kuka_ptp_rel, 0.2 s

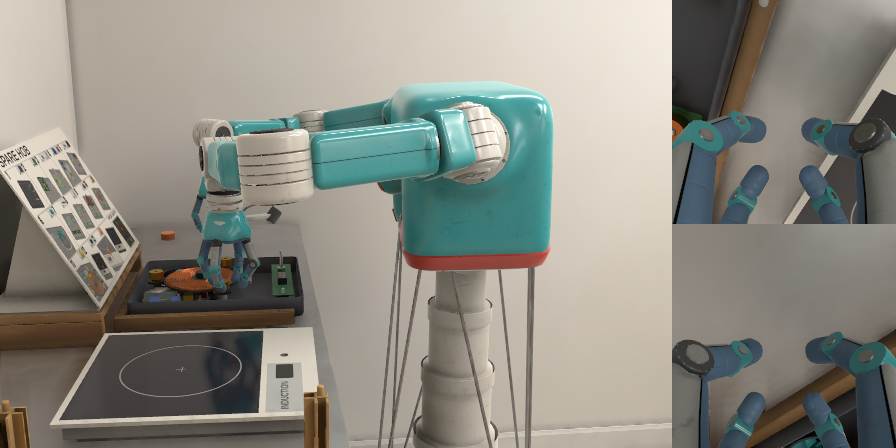R joints 67 47 -57 86 -102 94 126, 517 -237 888, -1 0 -100, -23 97 0, 43, tips 0 -28 123, 28 0 123, 0 28 123, -28 0 123. L joints 77 53 -74 110 -93 85 -124, 425 180 901, -1 0 -100, -96 28 0, 36, tips 0 25 123, 25 0 123, 0 -25 123, -24 0 123. Torso joints 421. Base. Camera 214 1383 1296, 2 -97 -24, -100 -2 0

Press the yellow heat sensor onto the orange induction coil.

R: PTP_REL {A1 -0.82, A2 3.51, A3 0.66, A4 -3.56, A5 0.98, A6 -0.95, A7 -9.07}
R: GRIP(43.1)
L: GRIP(36.5)
